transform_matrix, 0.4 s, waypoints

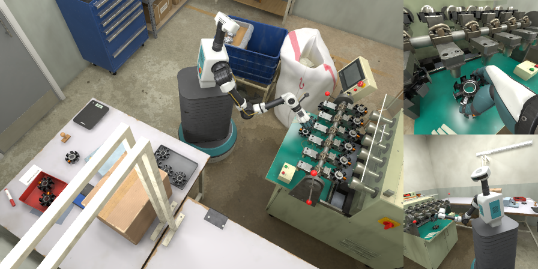R 627 -456 841, 62 -2 -79, 7 -99 7, 82, tips 14 3 125, 21 101 125, 4 97 125, -12 94 121, -28 95 107. Base. Camera -299 -1430 2469, 9 52 -85, 99 -17 0
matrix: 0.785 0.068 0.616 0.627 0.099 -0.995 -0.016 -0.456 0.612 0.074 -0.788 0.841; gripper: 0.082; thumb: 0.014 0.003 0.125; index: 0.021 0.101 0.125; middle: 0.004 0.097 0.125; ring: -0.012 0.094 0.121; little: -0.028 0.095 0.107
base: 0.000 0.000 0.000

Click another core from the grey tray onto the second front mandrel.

matrix: 0.784 0.067 0.617 0.634 0.099 -0.995 -0.018 -0.458 0.613 0.075 -0.787 0.843; gripper: 0.067; thumb: 0.020 0.061 0.109; index: 0.019 0.071 0.128; middle: 0.004 0.075 0.123
